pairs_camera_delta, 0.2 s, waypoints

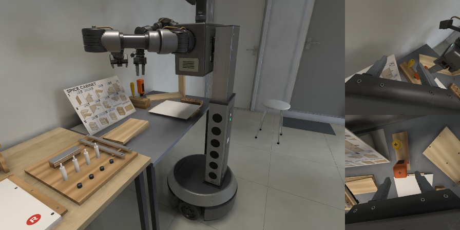R -244 -315 1404, -3 95 32, 40 -29 87, 65. L -369 -344 1288, -21 22 95, 96 -13 25, 80. Base. Camera 1279, -3 -91 -40

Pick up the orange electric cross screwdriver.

R: position x=-6 y=+15 z=-7 rotation rx=+3.9 ry=+5.9 rz=-1.3 | L: position x=+0 y=+0 z=-1 rotation rx=+0.1 ry=+0.0 rz=+0.1 | base forward=+0 left=+0 turn_left=+0.0
